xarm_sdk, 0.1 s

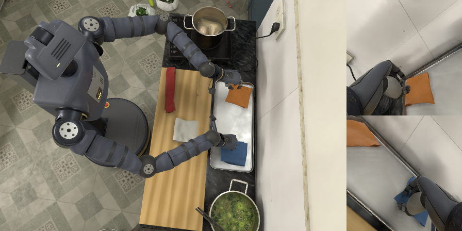R 735 -124 769, 0 1 -100, 99 16 0, 11, tips 15 28 124, 15 65 125, 6 43 73, -10 41 65, -21 39 58. L 755 140 872, 35 0 -94, -94 -4 -35, 7, tips 15 -31 124, 15 -62 126, 6 -44 74, -10 -40 66, -21 -39 60. Base. Camera 473 -404 2007, -2 31 -95, 100 9 1
right.set_servo_cartesian([734.5, -124.2, 768.6, 179.9, -0.3, 99.2])
right.set_gripper_position(95)
right.move_thumb(14.9, 28.5, 123.9)
right.move_index(15.0, 65.3, 124.8)
right.move_middle(6.3, 43.2, 73.1)
right.move_ring(-9.7, 40.5, 65.1)
right.move_little(-20.9, 39.0, 58.3)
left.set_servo_cartesian([754.8, 140.2, 872.2, -159.5, -0.8, -88.1])
left.set_gripper_position(61)
left.move_thumb(14.8, -31.2, 124.1)
left.move_index(15.2, -62.4, 125.7)
left.move_middle(6.4, -43.8, 73.8)
left.move_ring(-10.1, -40.3, 66.2)
left.move_little(-21.2, -38.8, 59.7)
base.move(0.0, 0.0, 0.0)

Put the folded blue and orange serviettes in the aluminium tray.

right.set_servo_cartesian([733.6, -123.3, 772.4, 180.0, -0.3, 99.2])
right.set_gripper_position(111)
right.move_thumb(14.9, 26.5, 123.9)
right.move_index(15.0, 66.3, 124.8)
right.move_middle(6.1, 43.4, 73.1)
right.move_ring(-9.8, 40.6, 65.3)
right.move_little(-20.9, 38.9, 59.3)
left.set_servo_cartesian([755.2, 140.1, 871.9, -159.5, -0.8, -88.1])
left.set_gripper_position(62)
left.move_thumb(14.8, -31.9, 124.4)
left.move_index(15.2, -63.1, 125.6)
left.move_middle(6.3, -43.7, 74.3)
left.move_ring(-10.2, -40.3, 66.2)
left.move_little(-20.9, -38.7, 59.8)
